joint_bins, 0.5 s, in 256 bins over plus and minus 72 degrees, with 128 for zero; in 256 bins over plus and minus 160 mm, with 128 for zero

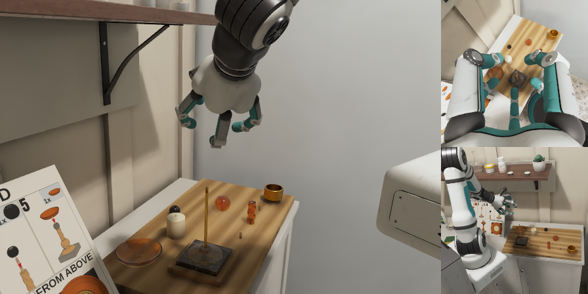R joints -47 9 132 -71 48 -83, 485 201 353, 67 -31 -68, -74 -20 -64, 68, tips 0 -44 147, 39 -13 147, 24 33 147, -24 33 147, -39 -13 147. Torso joints 807. Camera -20 587 502, 75 -59 -30, -61 -79 4

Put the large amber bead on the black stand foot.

141 136 120 143 120 142 108 128 132 129 132 127 129 129 131 129 127 131 129 124 127 129 128
